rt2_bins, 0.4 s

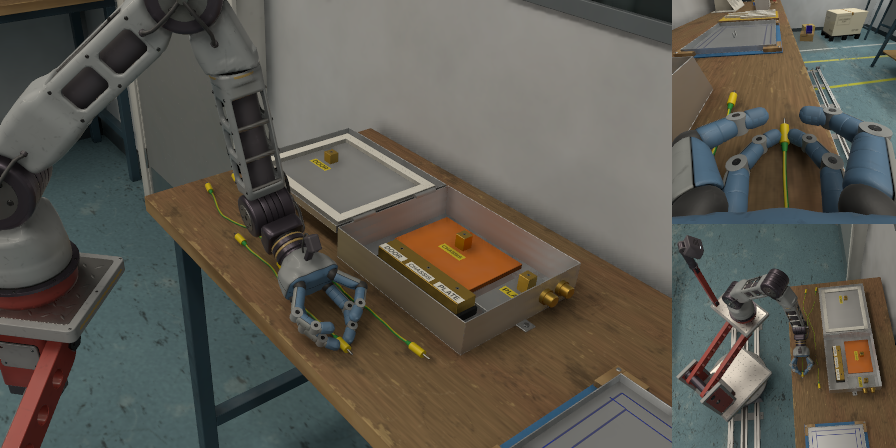R 215 -552 29, -67 -62 -41, -67 74 -1, 30, tips 18 -22 130, 18 23 131, -18 11 147, -18 -11 147. Base. Camera -618 -659 758, 84 12 -54, 15 -99 2

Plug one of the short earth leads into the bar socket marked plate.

0 119 126 153 136 118 112 194 128 128 128 128 128 128 128 128 128 128 128 128 128 128 128
